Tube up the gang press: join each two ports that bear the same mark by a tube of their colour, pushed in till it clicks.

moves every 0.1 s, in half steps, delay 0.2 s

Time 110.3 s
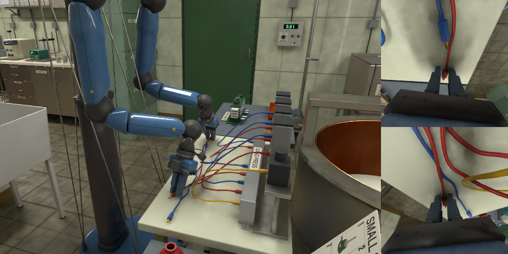C522 R483648452476593471578500437017e420574468 L522648573518593533412500547022e438572576

hold
hold
hold
hold
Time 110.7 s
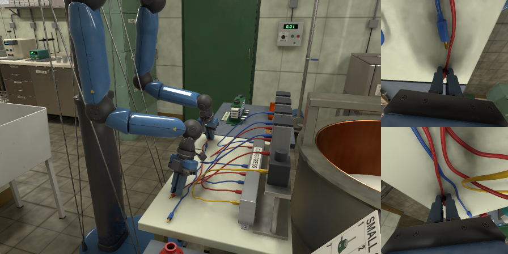C522 R483648452476593471578500437011e420574468 L522648573518593533412500547012e438572576

R502500502502498500500 L502500500
R504486504502492500500 L502494500500504500500
R505466505500486500500 L502482500500508500500
R505440507500476500500 L502464498500514500500
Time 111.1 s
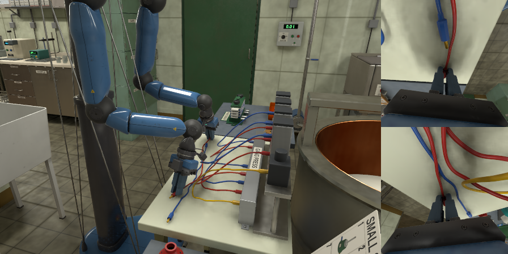C522 R484648452476593471578500437011e420574468 L522648573518593533412500547011e438572576

R505424509500468500500 L502450496500518500500
R508422515500464500500 L503444492500522500500
R510428521500464500500 L509444489500526500500
R515438528500464500500 L518450484500526500500
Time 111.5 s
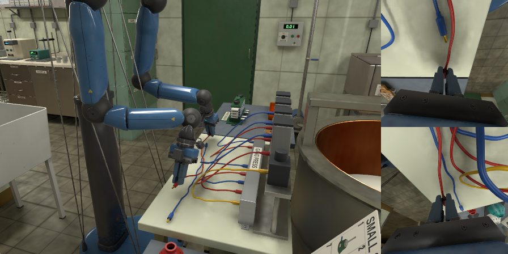C522 R485636454482593468588500452011e416574468 L523640573521593531417500556011e435571577

R520448536500464502500 L526456481500526500500
R521458544500464502500 L529462476500526500500
R524466550500464500500 L533468474500526500500
R527474557500464500500 L535470472500526500500
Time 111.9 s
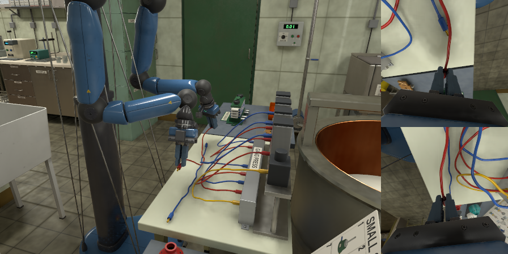C522 R488622460492593464597500478011e415573467 L526629569527593526430500571011e434571577

R527480563500464500500 L537472470500526500500
R528488567502464500500 L539474469500526500500
R530492571502464500500 L539472469500526500500
R533496573502464500500 L539472469498526500500
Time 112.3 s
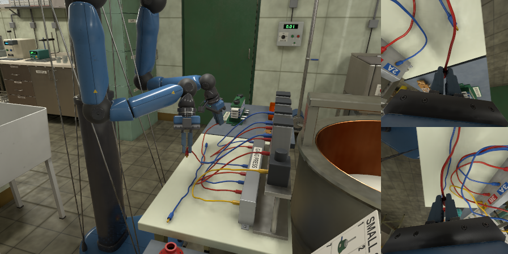C522 R494616472502593462600500505011e419574467 L534622563532593521445500584011e440572576

R534498570502464500500 L539474469498526500500
R538498564500464500500 L537474470500524500500
R539500558500462500500 L536474468500524500500
R544504549502462500500 L537472470500526500500
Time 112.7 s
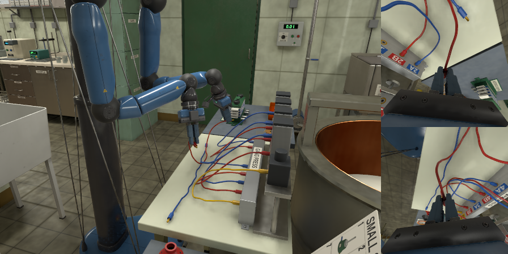C522 R501615488512593465595500533011e425574470 L542616556535593514463500593011e447573573

R551508540502464500500 L537472470500526500500
R559512525502464498500 L539472469500526500500
R564518513500464498500 L539474469500526500500
R569522502500464500500 L539478469500526500500
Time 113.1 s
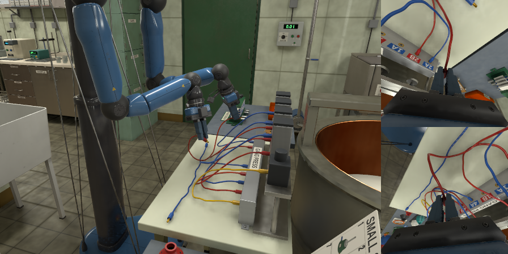C522 R511616499521593470582501558011e432573474 L551611550537593507481500598011e455574571

R572526494502464500500 L541482469500526500500
R573532489502464498500 L545484473500526500500
R569536488500464498500 L545488473500526500500
R565542486500464500500 L549494474500526498500
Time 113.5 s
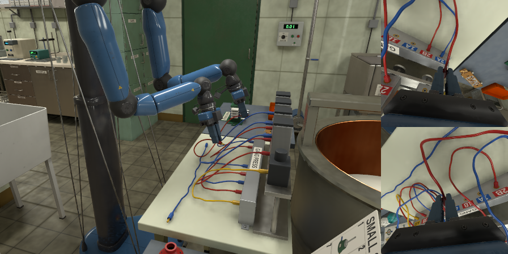C522 R526620500528593477563500578011e439572477 L559606543537593500501500600011e465573567

R561546489500464500500 L550500476498524498500
R554550498500472498500 L544504481498522500500
R545548509502480498500 L537504486500518500500
R530534515502488500500 L525502493500510500500
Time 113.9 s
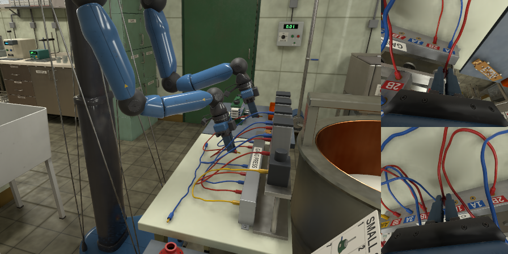C522 R540630498534593486539500592011e446570477 L570605537537593492521500598011e475572565

R514518513 L512502497500504500500
R503508508
hold
hold
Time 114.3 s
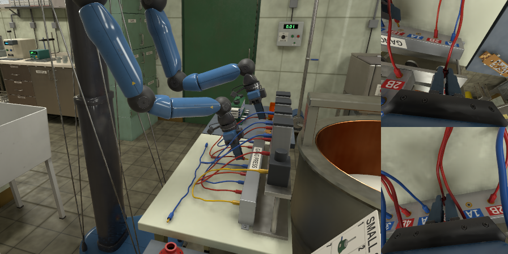C522 R548638500535593490530500596011e453568479 L576606535536593489529500596011e481570563

hold
hold
hold
hold
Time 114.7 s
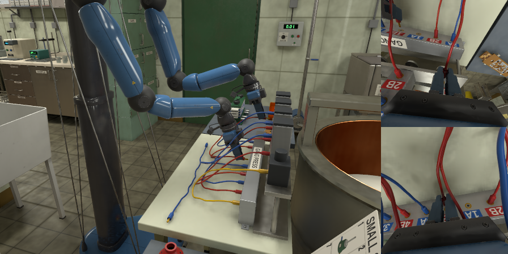C522 R548638500535593490530499595011e453567480 L576605535536593489530500596011e480570563

hold
hold
R506500497 L510498497
R515500494 L519498494
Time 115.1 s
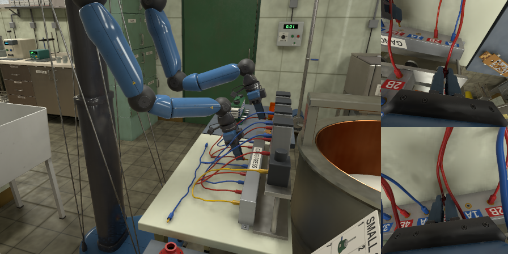C522 R548638500535593490530499595011e453568480 L576606535536593489529500596011e480570563

R521500493500500498500 L523500493
R520500496 L521500493500502498500
R522498495 L519500494
R529500493500500496500 L521500493500500498500
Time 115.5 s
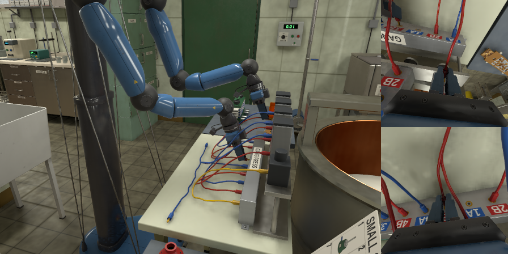C522 R550638499536593489530499595011e456567480 L580605534536593489530500596011e484569562

R537500490 L529500491
R535502488 L535500490500500496500
R537502488498500496500 L537500490499500494500
R543502487 L541500489
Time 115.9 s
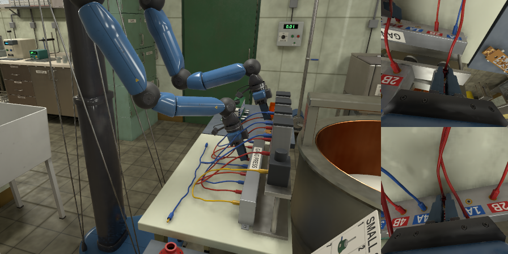C522 R552638499535593489530500595011e459565480 L582605533536593489530500595011e487568561

R551502486 L549500486497498492500
R554504484499502492500 L555502486
R553504484
R549502486 L551502486
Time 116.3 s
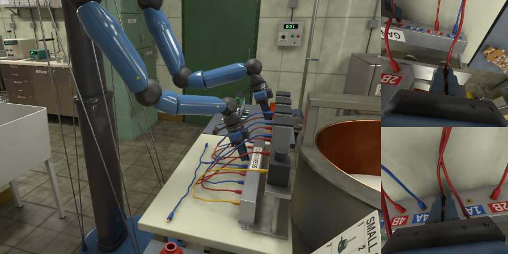C522 R553638499534593489529501596011e462564481 L582605533534593489530500595011e489566561

hold
R549502486499500490500
hold
hold
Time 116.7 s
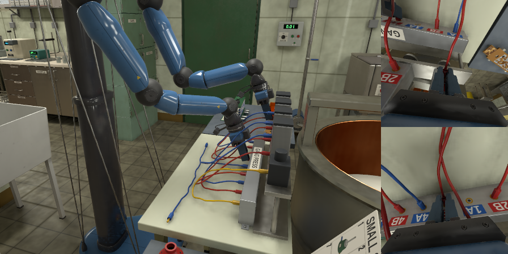C522 R554638499535593489530500595011e463563481 L583605532535593489530500595011e491566560

R525500493 L523500493
R504498498499500492516 L502498500497500490516
R498498498 L498498500
L498498498
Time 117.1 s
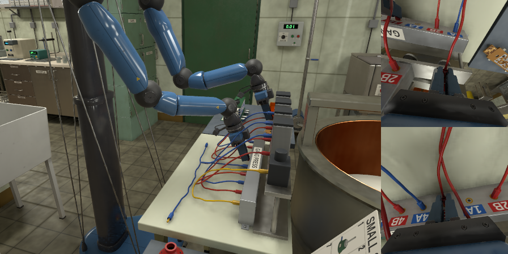C522 R554638499536593489529500596011e461564481 L583605532536593488530500595011e489567561

L502498498499500494500
L502498498
hold
R500498502 L500498500
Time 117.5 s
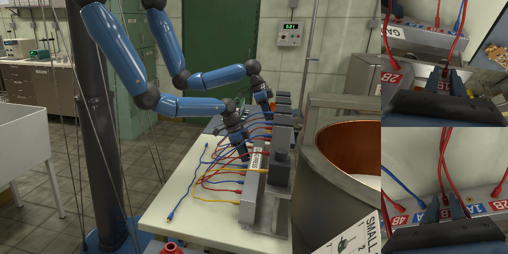C522 R554638498538592489530499596027e458566480 L583605532538592488530500595027e486568561

R491488505 L490488503
R479472507500502500500 L479476507500498500500
R462452506500506500500 L463470514500492500500
R453436508500510500500 L448472522500482500500
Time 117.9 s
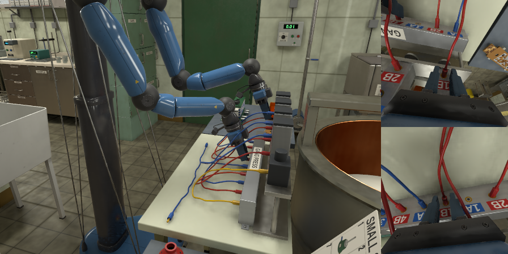C522 R552636499538592489530499595027e456566480 L582604533538592488530500595027e485569562

R442424505500518500500 L441482527500474500500
R438416503498524500500 L441494531500468500500
R436416501498524500500 L441502531500464502500
R436418499500526502500 L439504529500464502500
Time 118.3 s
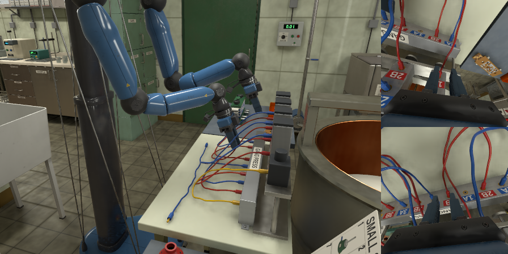C522 R541621500537592485539499592027e447570478 L571599538540591494515500599027e477571564

R432424486500530502500 L441506527500464500500
R430436468500534502500 L440510523500464502500
R431462444500536502500 L442514519500464502500
R437488423500538502500 L441516515500464500500
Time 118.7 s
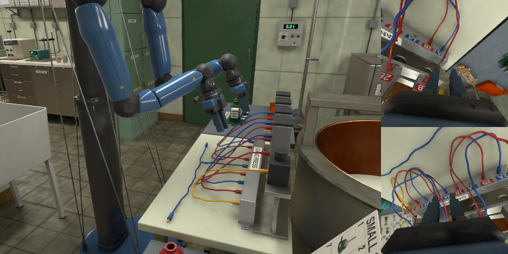C522 R527604498533592478557499582027e440572477 L557600544540592505487501599027e465573567

R441508410500536502500 L441520511500464502500
R447518406498536502500 L443522509500464502500
R451522405498536502500 L443524509500464500500
R451524405500534500500 L442526507500464500500
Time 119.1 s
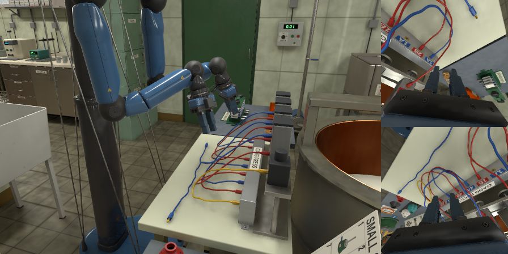C522 R513602481525592471577499564027e430573471 L544604547536592515460500592027e455574571

R449524405500534500500 L442526507500464502500
R449522405498536500500 L442528505500464502500
R449522405498536500500 L442530505498464502500
R449522405500534500500 L448530504498464500500
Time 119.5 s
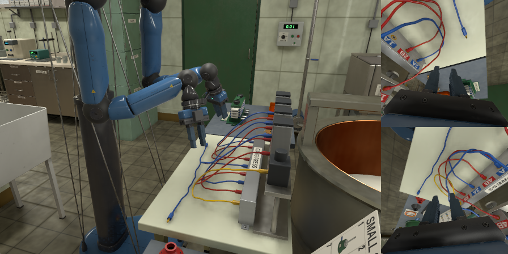C522 R502607461516593466591500541027e418574467 L532609549530592525437500578027e448573575

R449524407500534502500 L454534503500464500500
R451524409500534502500 L460538505500464502500
R453530411498536500500 L468544504498464502500
R456540419498536500500 L476548503498464500500
